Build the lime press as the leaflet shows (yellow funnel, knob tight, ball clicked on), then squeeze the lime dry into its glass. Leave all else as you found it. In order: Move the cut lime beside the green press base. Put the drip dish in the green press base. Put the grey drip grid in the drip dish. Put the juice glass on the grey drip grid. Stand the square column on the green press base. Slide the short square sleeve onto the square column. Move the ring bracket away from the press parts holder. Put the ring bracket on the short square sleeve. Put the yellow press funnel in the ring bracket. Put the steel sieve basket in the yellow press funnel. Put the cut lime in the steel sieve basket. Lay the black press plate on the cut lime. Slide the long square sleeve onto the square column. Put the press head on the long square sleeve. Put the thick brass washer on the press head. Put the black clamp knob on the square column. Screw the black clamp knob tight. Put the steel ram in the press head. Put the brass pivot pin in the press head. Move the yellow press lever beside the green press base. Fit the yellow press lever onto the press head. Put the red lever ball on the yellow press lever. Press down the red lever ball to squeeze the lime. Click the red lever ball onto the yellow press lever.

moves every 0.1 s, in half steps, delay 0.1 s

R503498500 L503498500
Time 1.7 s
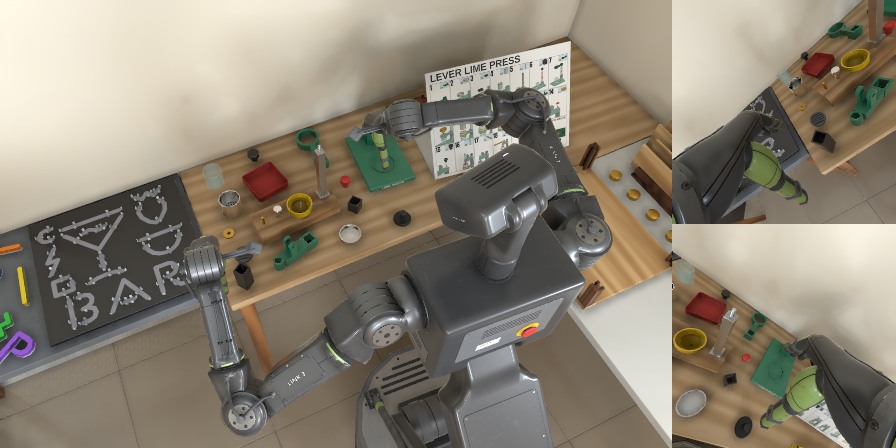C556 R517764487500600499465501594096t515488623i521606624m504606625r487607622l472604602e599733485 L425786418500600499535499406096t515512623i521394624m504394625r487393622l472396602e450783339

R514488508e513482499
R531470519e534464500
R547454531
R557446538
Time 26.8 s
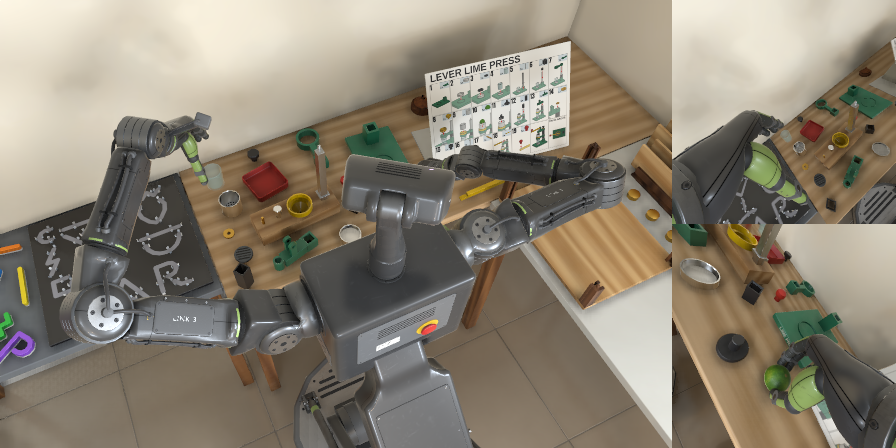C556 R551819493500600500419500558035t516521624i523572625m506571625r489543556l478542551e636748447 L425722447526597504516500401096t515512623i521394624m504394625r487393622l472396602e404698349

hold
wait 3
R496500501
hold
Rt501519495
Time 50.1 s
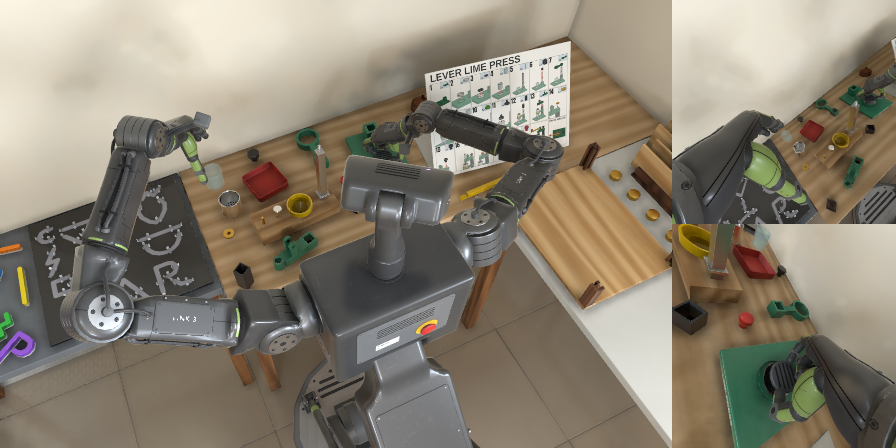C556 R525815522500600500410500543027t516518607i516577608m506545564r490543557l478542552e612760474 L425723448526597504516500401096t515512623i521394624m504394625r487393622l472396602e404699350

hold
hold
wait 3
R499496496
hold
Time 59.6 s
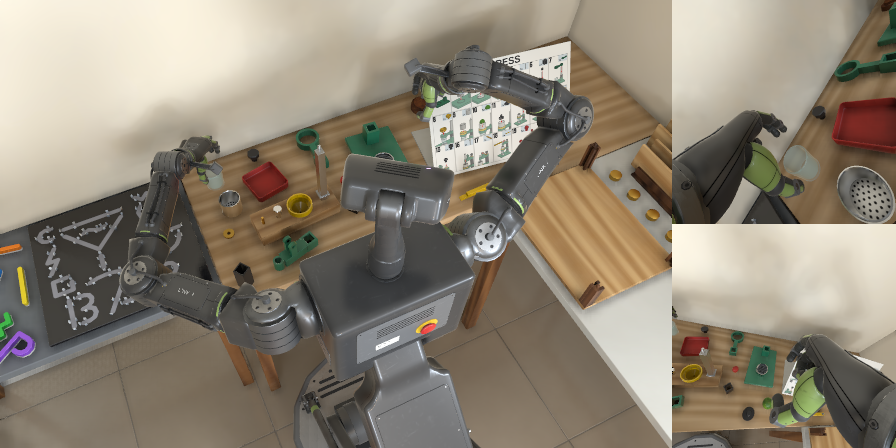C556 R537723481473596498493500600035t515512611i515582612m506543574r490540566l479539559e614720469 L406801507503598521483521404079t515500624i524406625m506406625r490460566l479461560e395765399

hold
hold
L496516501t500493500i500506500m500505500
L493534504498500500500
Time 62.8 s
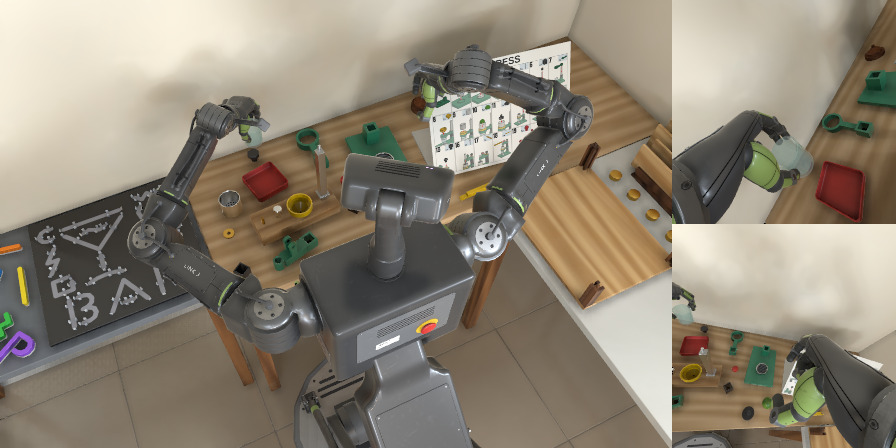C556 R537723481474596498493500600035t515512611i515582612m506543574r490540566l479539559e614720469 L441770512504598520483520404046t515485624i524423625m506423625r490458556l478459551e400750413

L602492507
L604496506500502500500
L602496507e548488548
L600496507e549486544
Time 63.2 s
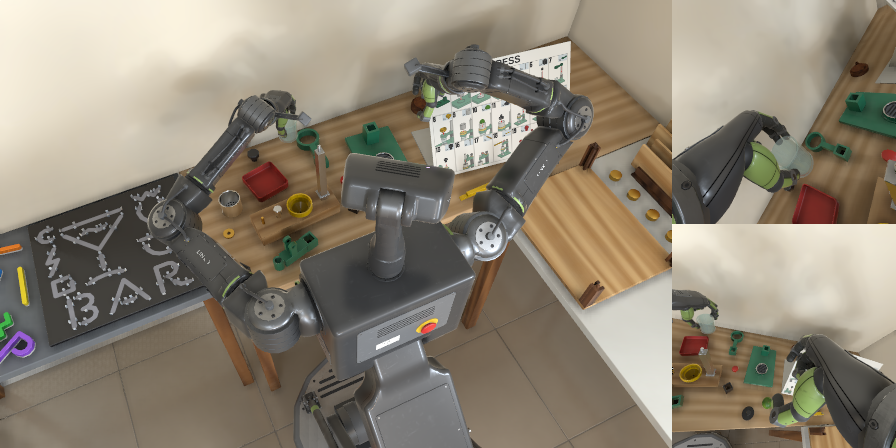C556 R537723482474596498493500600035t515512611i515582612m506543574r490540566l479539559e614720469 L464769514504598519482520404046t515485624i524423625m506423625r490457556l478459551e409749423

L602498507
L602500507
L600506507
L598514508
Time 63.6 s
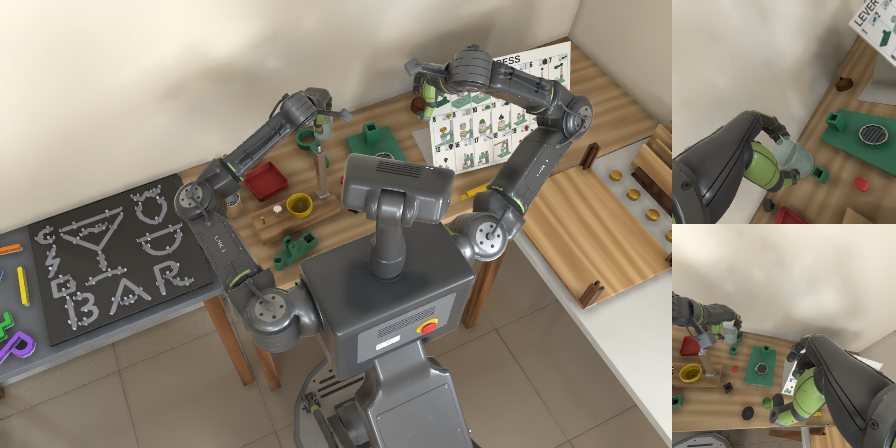C556 R537723481474596498493500600035t515512611i515582612m506543574r490540566l479539559e613720469 L486769517504598520482520404046t515485624i524423625m506423625r490457556l478459551e422746434

L596528506502502500500
L590544505e564508528
L583554505e559490523
L577562504e558486519
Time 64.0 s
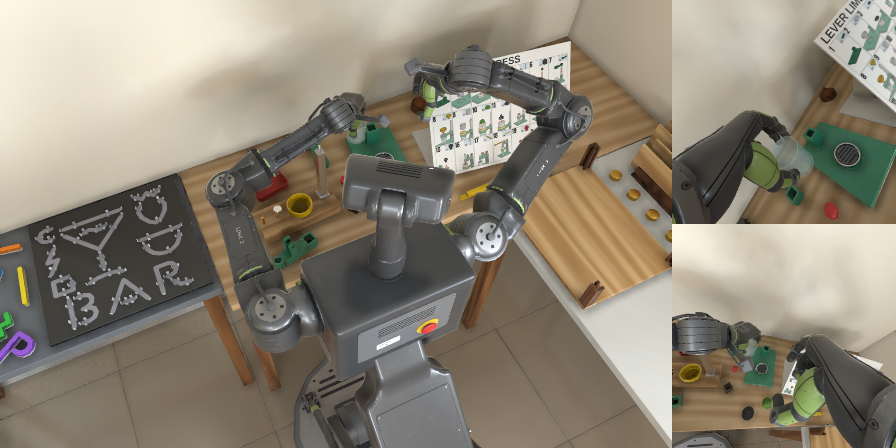C556 R537723482474596498493500600035t515512611i515582612m506543574r490540566l479539559e613720469 L507778519504598520481520404046t515485624i524423625m506423625r490457556l478459551e437748441

L571570504e559504517
L563572504
L552568502
L533554500e538546503
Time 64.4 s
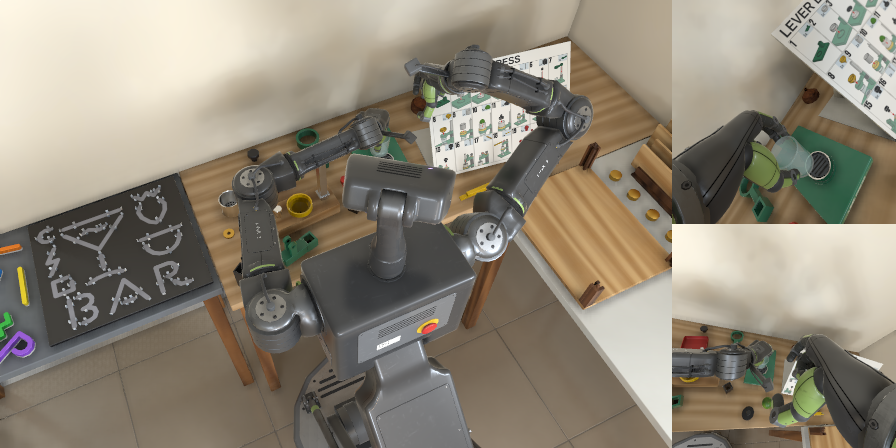C556 R537723482474596498493500600035t515512611i515582612m506543574r490540566l479539559e613720469 L523793520504598520481521404046t515485624i524423625m506423625r490457556l478459551e449749445

R497498497 L514538499
L501518498
hold
L499498496m500510498l500499500
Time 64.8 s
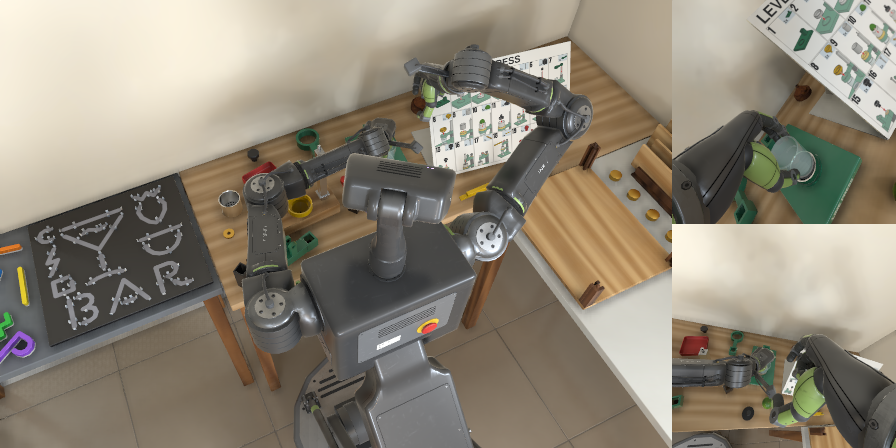C556 R537723482474596498493500600035t515512611i515582612m506543574r490540566l479539559e613720469 L526801521504598520481521404046t515485624i524423625m506423625r490457556l478459551e454756445

hold
hold
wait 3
L496496499
hold
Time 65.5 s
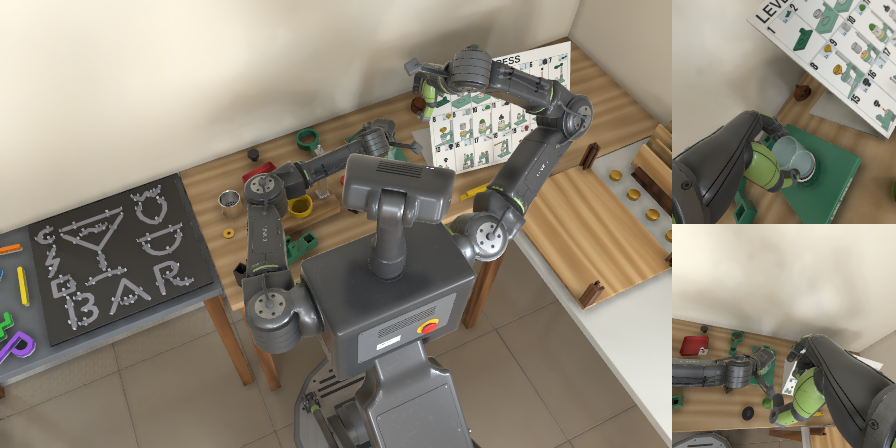C556 R537723482474596498493500600035t515512611i515582612m506543574r490540566l479539559e613720469 L526801521504598521481521404046t515484624i524423625m506423625r490457556l478458551e454756445

L497496497
hold
hold
hold
L495502503498500499500
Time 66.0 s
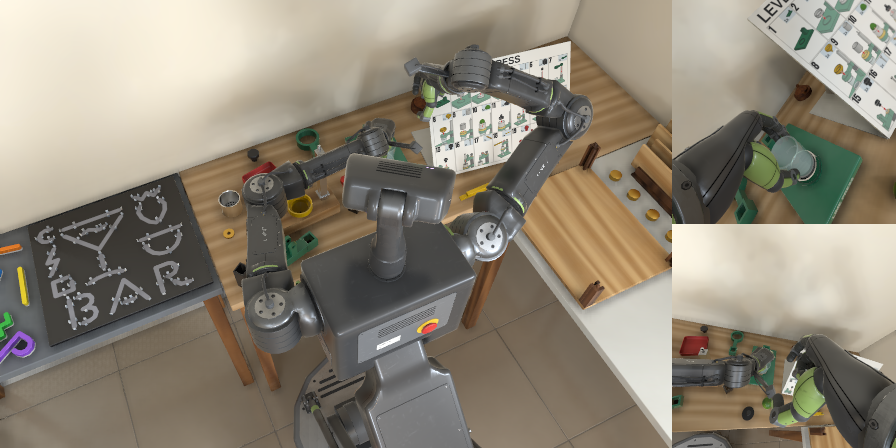C556 R537723482474596498493500600035t515512611i515582612m506543574r490540566l479539559e613720469 L526801521504598521481521404046t515484624i524423625m506423625r490457556l478458551e454756445

L493508506494500499500
L493510506494500499500
L497510503
L498510499
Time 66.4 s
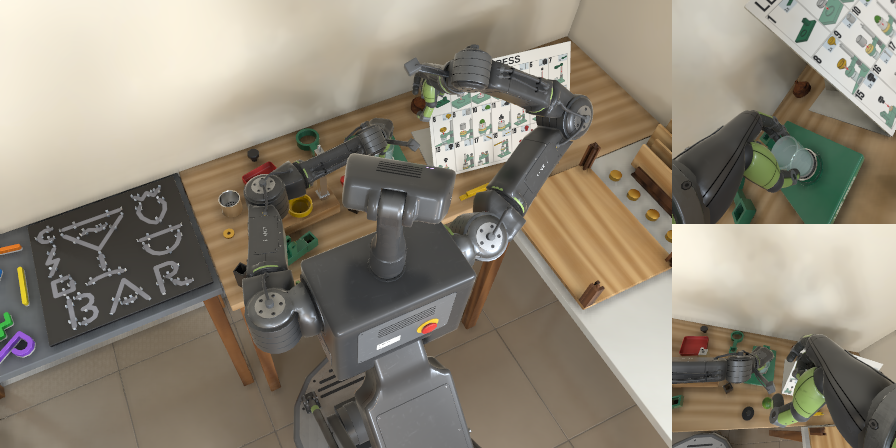C556 R537723482474596498493500600035t515512611i515582612m506543574r490540566l479539559e613720469 L524803522505598517481517403046t515484624i524423625m506423625r490457556l478458551e455757445

L498508499
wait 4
L499498496
hold
hold
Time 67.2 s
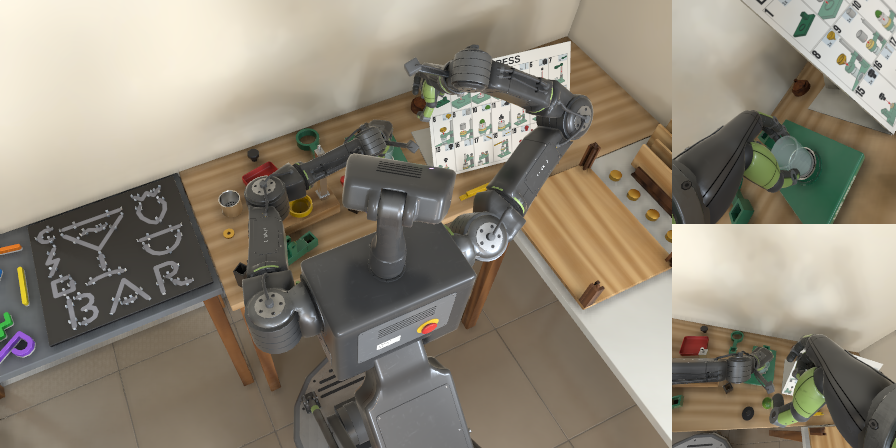C556 R537723482474596498493500600035t515512611i515582612m506543574r490540566l479539559e613720469 L524805522505598517481518403046t515484624i524423625m506423625r490457556l478458551e455758445

Lt502483497i499508498m500508498
Lt501494500i500503500m500503500
Lt500501500i500499500m500499500
Lt500503500i500497500m500497500
L500496498t500504500i500495500m500495500
L499492496t500511500i500488500m500488500r500502504l501502502
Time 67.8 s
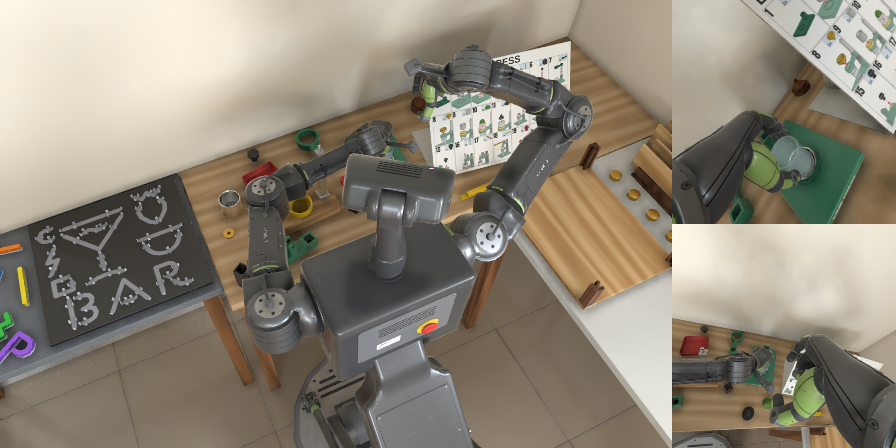C556 R537723482474596498493500600035t515512611i515582612m506543574r490540566l479539559e613720469 L524805522505598517481518403051t515487624i524421625m507421626r490457556l478458551e455758445

L498470492t500509500i500491500m500491500r500501504l500501503
L495450489t500505500r500502507l501502506
L497448488l500501503
L498458490r500500503l501502503e499476502
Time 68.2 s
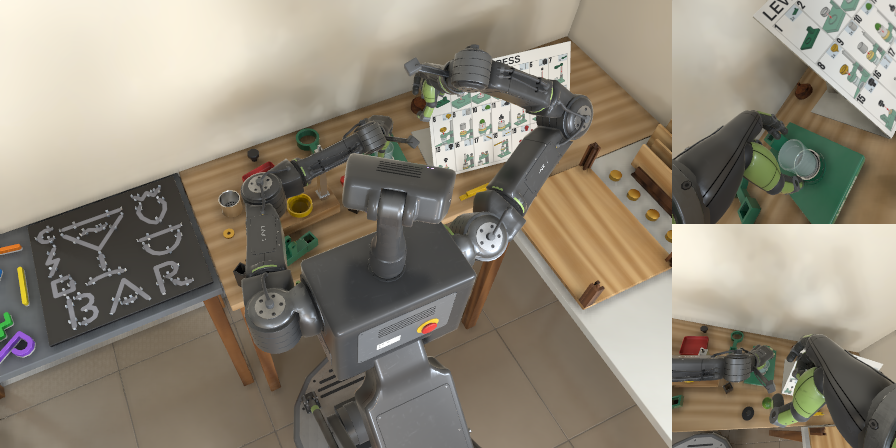C556 R537723482474596498493500600035t515512611i515582612m506543574r490540566l479539559e613720469 L524798521505598517481518403070t515496625i524411625m507411626r490459562l478460555e453755445

L499476494r500500502l501501503e500480502
Lr500500502
hold
Lr500500502
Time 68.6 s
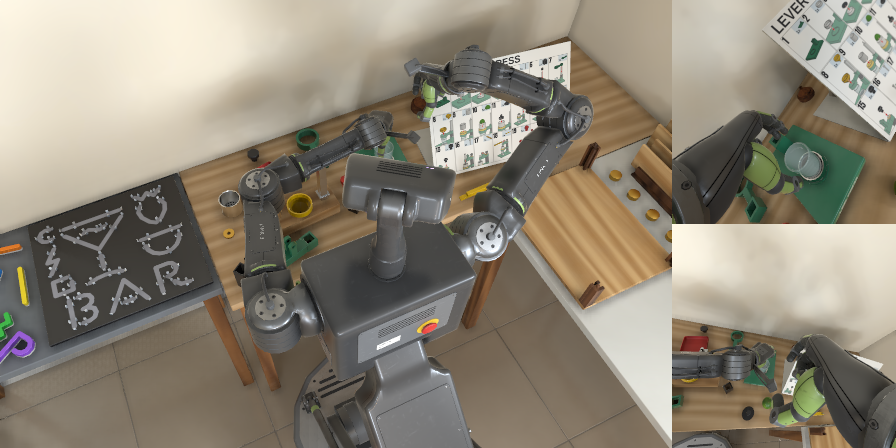C556 R537723482474596498493500600035t515512611i515582612m506543574r490540566l479539559e613720469 L524794520505598517481518403069t515496625i524411625m507411626r490459565l479461559e453752445

L496492493500500498500t500495500i499506500m500506500
L484474477500494490500t500499500i499501500m500501500
L472454459499488480500t500492500i499505500m500504499r500500499l500499499e444484489
L459442450500484473500t500496500i500505500m500505500r500501500l500500501e424470481
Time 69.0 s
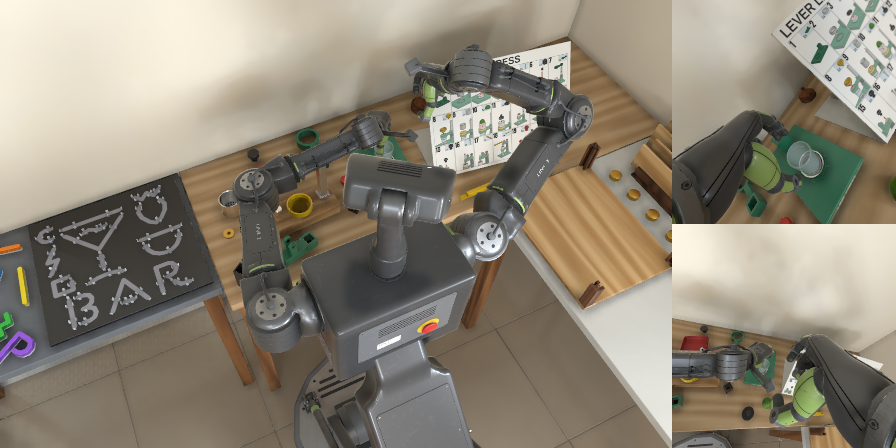C556 R537723482474596498493500600035t515512611i515582612m506543574r490540566l479539559e613720469 L522791517510598517485518403064t515493625i523414625m507414626r490459566l479461559e449751444

L449434450499484469500l500500501e418476474
L441434459498484467500t500497500i500505500m500505500
L435432470498482467500t500496500m500504500
L426436481497482468500
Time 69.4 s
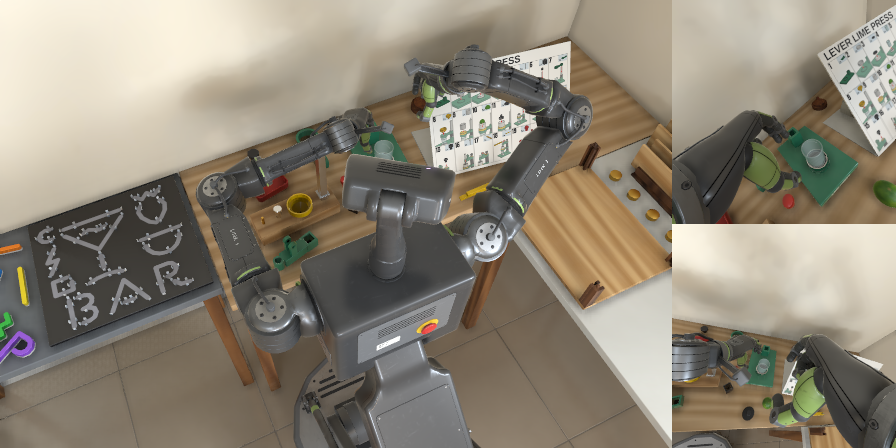C556 R537723481474596498493500600035t515512611i515582612m506543574r490540566l479539559e613720469 L511776508530593520502520402053t515488625i523420625m507420625r490460566l479461560e432747439

L421432488499484469500t500496500i500503500m500503500r500499499
L418432491499484469500t500488498i500507499m500507498r500500497l500500498
L416434485499482469500t499500500i501500500m500499500r500499500l500499500
L422442467499482469500i500498500r500500501l500500501
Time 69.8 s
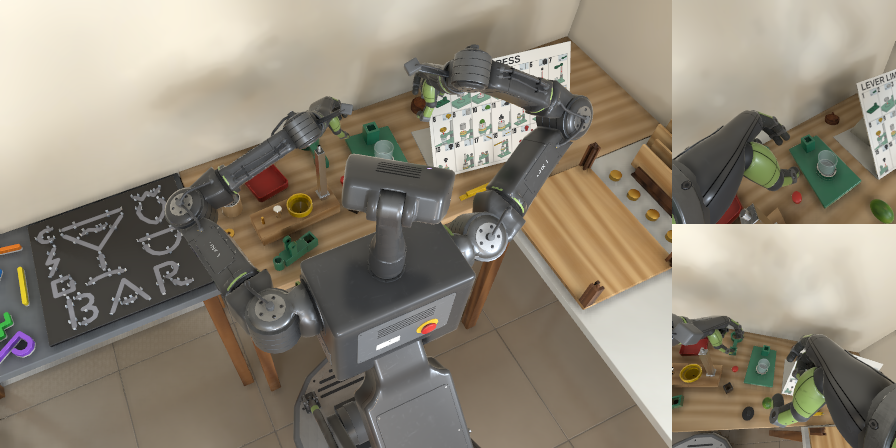C556 R537723482474596498493500600035t515512611i515582612m506543574r490540566l479539559e613720469 L495762506548584524520516403039t515480624i523425625m506426624r490460565l479461559e417748430

L430456447499484469500m500496501l500500501
L444490429499484469500t500502500
L454524418499482469500
L459554432499484469500
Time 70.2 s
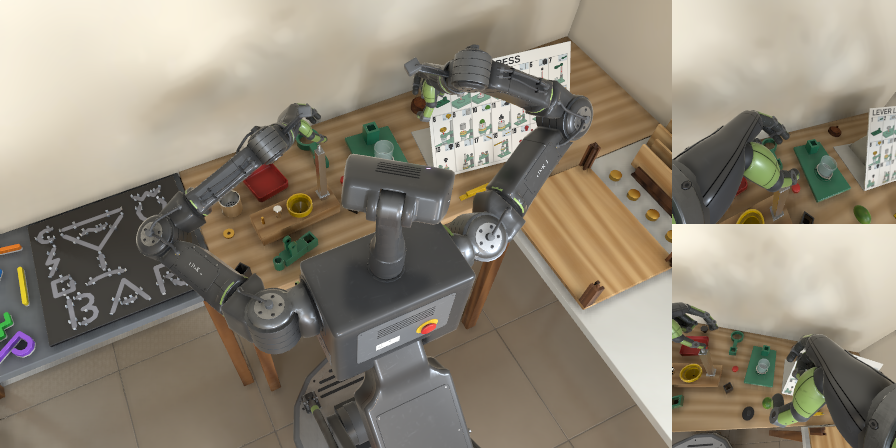C556 R537723481474596498493500600035t515512611i515582612m506543574r490540566l479539559e613720469 L481756494563571531536509407048t514485625i523422625m507422625r490460566l478461560e403753417

L464568451499486471500
L472560470499490480500
L481540482499494488500
L492518492499496494500
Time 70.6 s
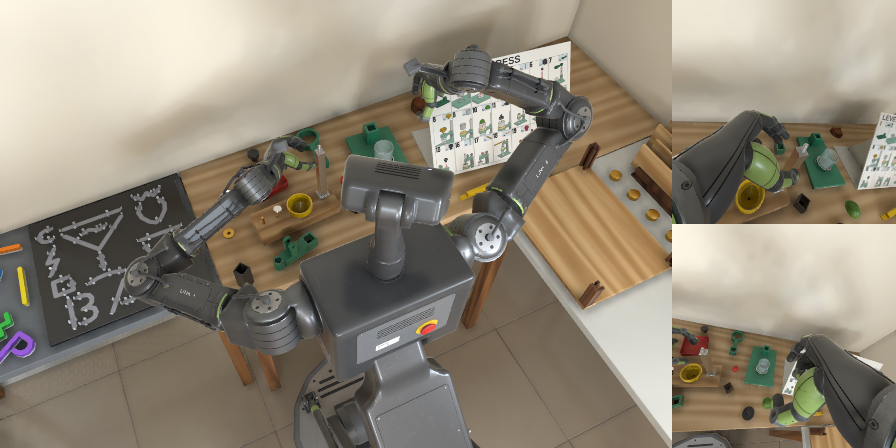C556 R537723481474596498493500600035t515512611i515582612m506543574r490540566l479539559e613720469 L474768484572559538546501411047t515484624i523422625m507422625r490460566l478461560e396767400

hold
L500500498
hold
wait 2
L508506506502502500500t500495500i500505500m500505500
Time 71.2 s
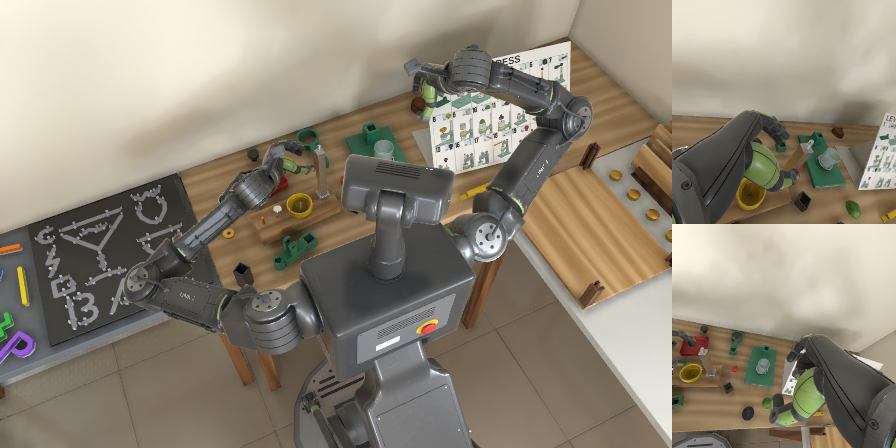C556 R537723481474596498493500600035t515512611i515582612m506543574r490540566l479539559e613720469 L474770484572558538547500412047t515484624i523422625m507422625r490460566l478461560e395769397

L518516514
L522520515500502500500t500495500m500505500e512510518
L522518513500502498500t500495500i500504500m500505500
L519516510i500504500m500505500
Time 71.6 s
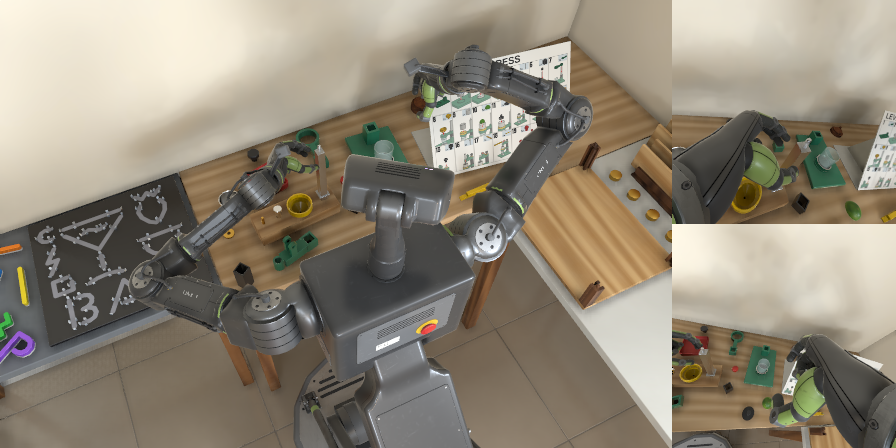C556 R537723481474596498493500600035t515512611i515582612m506543574r490540566l479539559e613720469 L477773487573557537546500411038t515480624i523427625m506427625r490460566l478461560e397771400

L518516508t500496500i500504500m500505500
L515510505t500496500i500504500m500505500
L511506504t500495500i500504500m500505500
L504502501t500495500i500504500m500505500
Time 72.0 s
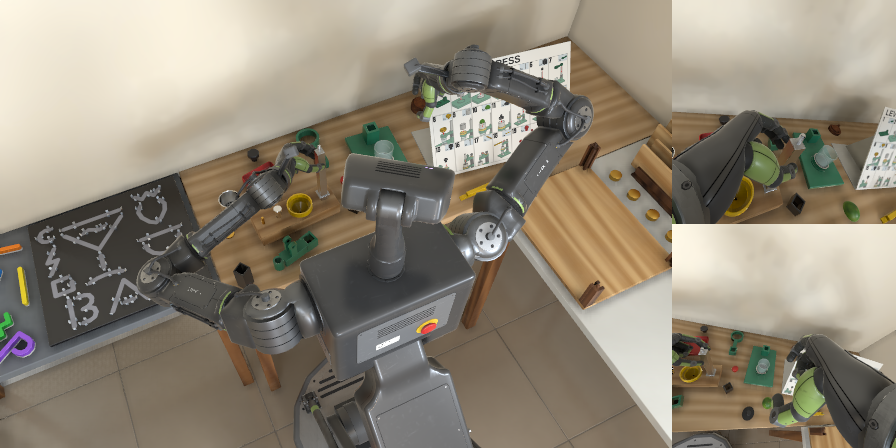C556 R537723482474596498493500600035t515512611i515582612m506543574r490540566l479539559e613720469 L481776489574557537545500411028t515475625i523431625m506433625r490460566l478461560e400774403

Lt500495500i500504500m500505500
Lt500495500i500504500m500505500
Lt500498500i500504500m500505500
Lt500500499i500504500m500500499
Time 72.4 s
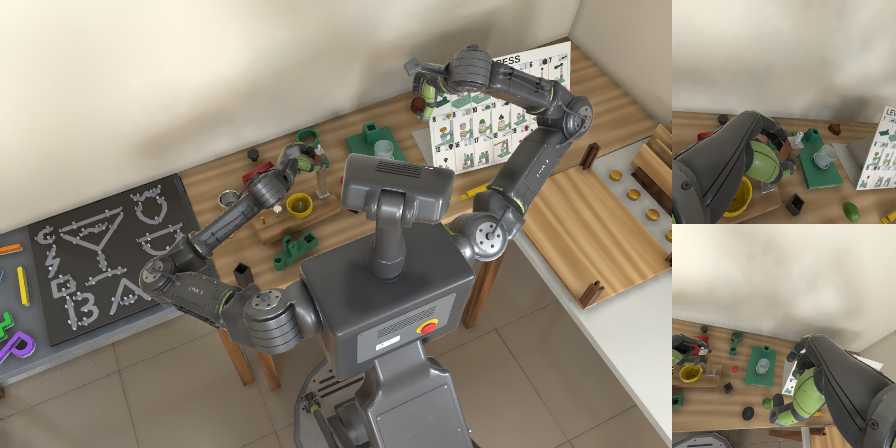C556 R537723482474596498493500600035t515512611i515582612m506543574r490540566l479539559e613720469 L482777489573557537545500411018t515471625i523436625m507438626r490460566l478461560e401774404

Lt500500499i500505500
Lt500497499i500501500m500502499
Lt501489498i500503499m500506499r500500499l500500499
Lt502481495i499506497m499509497r500500497l501500497
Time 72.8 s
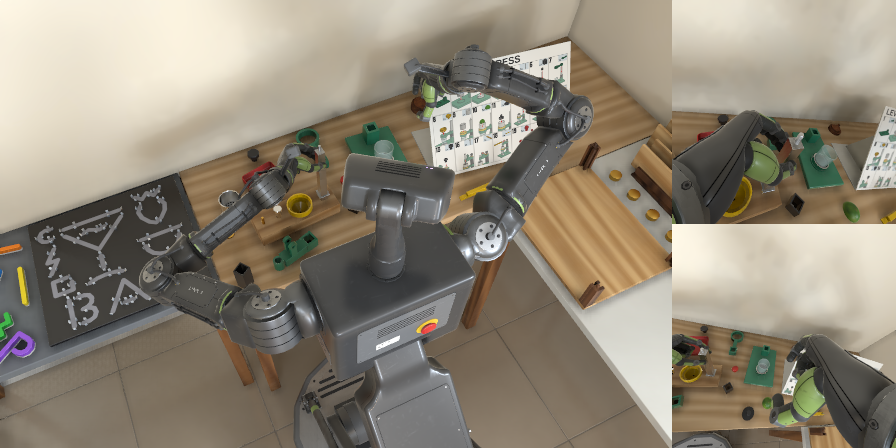C556 R537723482474596498493500600035t515512611i515582612m506543574r490540566l479539559e613720469 L482777490573557537545500411018t515472624i524439626m507438625r490460566l478461560e401774404

Lt503476492i498510496m499512495
L499494496r500500497l501499497
L499470496t502478493r500500497l501500497
L500444498r500500497l500500498
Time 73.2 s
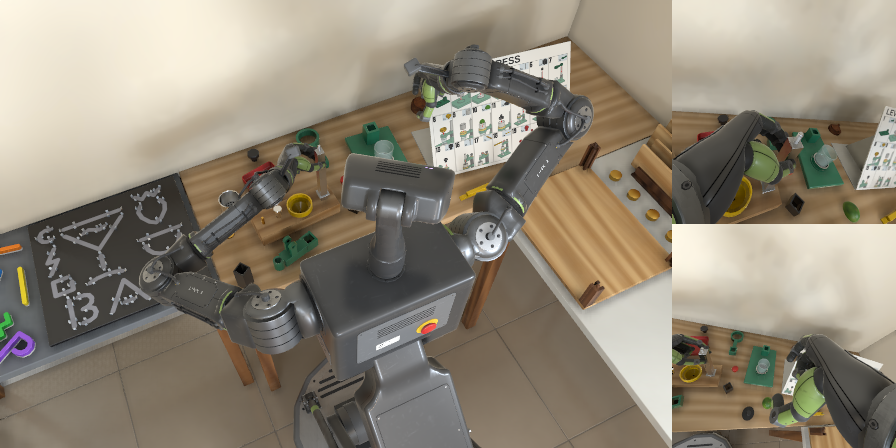C556 R537723482474596498493500600035t515512611i515582612m506543574r490540566l479539559e613720469 L482777489573557537545500411014t515469624i523439625m506439625r490460563l479461557e401774404

L502430500r500500497l500500498
L505430505500502500500e503456528
L520446534500504500500r500499497l500499498e519462547
L538466565500506500500e540476565
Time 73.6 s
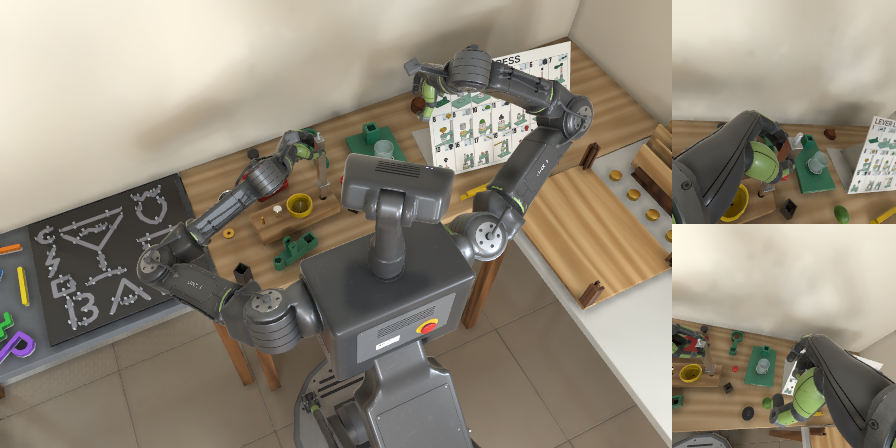C556 R537723481474596498493500600035t515512611i515582612m506543574r490540566l479539559e613720469 L482764490574557537545499411014t514469624i523439625m506439625r490460560l479460554e401767409

L548480581500506500500e553486570
L550482583502504500500t503478493r499499498l500499498e557482567
L550482581502504500500
L548480579502504500500
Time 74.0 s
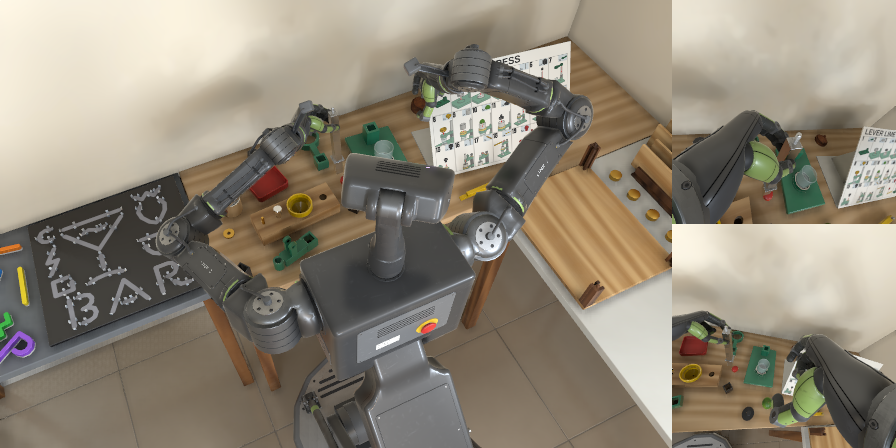C556 R537723482474596498493500600035t515512611i515582612m506543574r490540566l479539559e613720469 L492759507575557533541499409014t514469624i523439625m506439626r490459557l479459552e411762423

L546480582502504500500m499512494r500498499
L548482581502506500500
L548482583502506500500
L548484583500504500500e584460542
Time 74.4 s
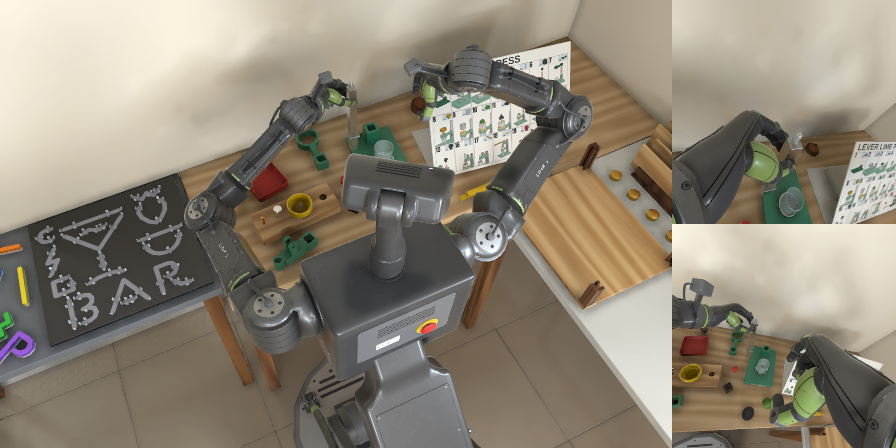C556 R537723482474596498493500600035t515512611i515582612m506543574r490540566l479539559e613720469 L503756526576557530537500407014t514469625i523439625m506439625r490457556l478459551e427757435

L547486577500504500500e585444537
L541492568502504500500e579442529
Re500504500 L525506543e555464516
L509516519e526488506
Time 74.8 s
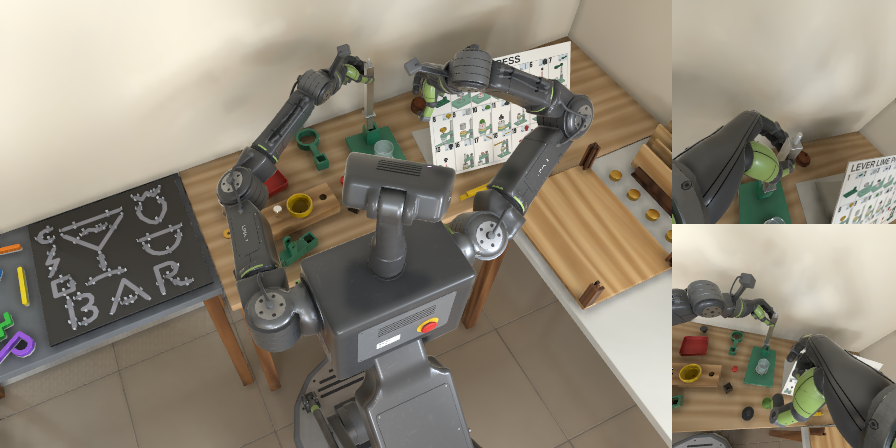C556 R537723482474596498493500600035t515512611i515582612m506543574r490540566l479539559e613720469 L514755543577558526533499405014t514469625i523439625m506440625r490457556l478459551e445746444

L497512503e507494503
hold
L497496497
hold
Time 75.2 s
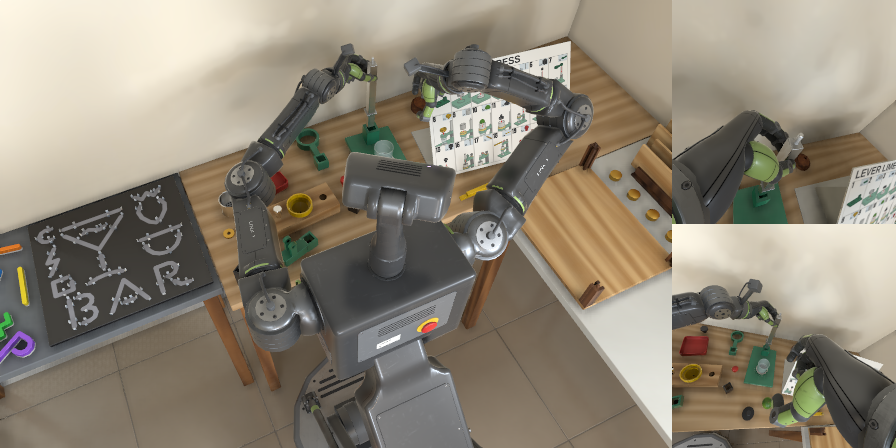C556 R537723482474596498493500600035t515512611i515582612m506543574r490540566l479539559e613720469 L515758546577557527533500406014t514469625i523440625m506440625r490457556l478459551e447744444

hold
hold
hold
hold
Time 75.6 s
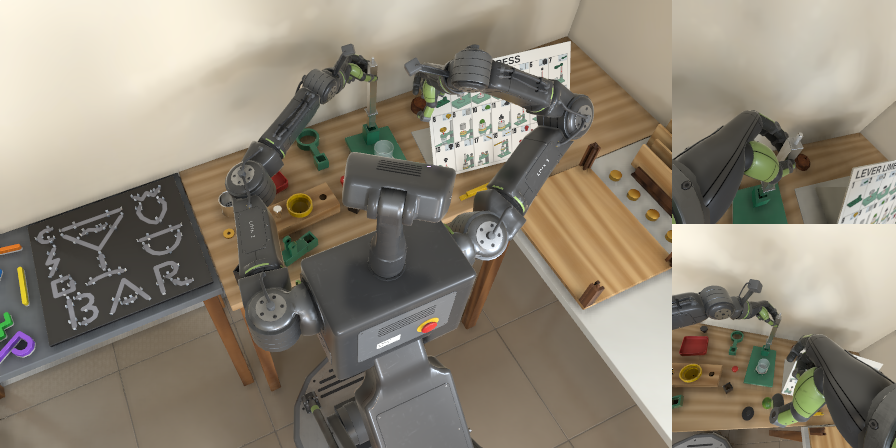C556 R537723482474596498493500600035t515512611i515582612m506543574r490540566l479539559e613720469 L515758546577558527533500406014t514469625i523440625m506440625r490457556l478459551e448745444

hold
L501504496
L501512496498498500500e504498501
L501512496e504494501
